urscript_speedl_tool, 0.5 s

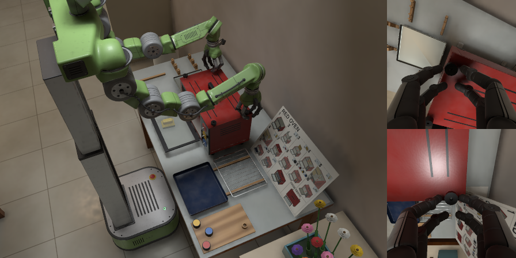R 205 1184 1064, -1 100 0, 92 1 38, 31, tips 18 -25 147, 18 22 146, -18 15 144, -18 -13 144. L 48 1182 1402, -1 100 0, 67 0 -74, 32, tips 19 24 147, 18 -25 147, -18 -15 144, -18 15 144. Base. Camera 1442, -3 77 64, 100 5 0

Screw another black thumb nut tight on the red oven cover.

speedl(in_tool([0.016, 0.029, 0.000, 0.00, 0.00, -2.08]), a=5) # right
rq_move(188) # right
set_thumb([0.000, 0.000, 0.000]) # right
set_index([0.000, 0.000, 0.000]) # right
set_middle([0.000, 0.005, 0.002]) # right
set_ring([0.000, -0.006, 0.000]) # right
speedl(in_tool([0.017, 0.029, 0.000, -0.01, 0.01, -2.09]), a=5) # left
rq_move(189) # left
set_thumb([0.000, 0.000, 0.000]) # left
set_index([0.000, 0.004, 0.002]) # left
set_middle([0.000, -0.005, 0.004]) # left
set_ring([0.000, 0.005, 0.004]) # left
set_base([0.000, 0.000, 0.000])
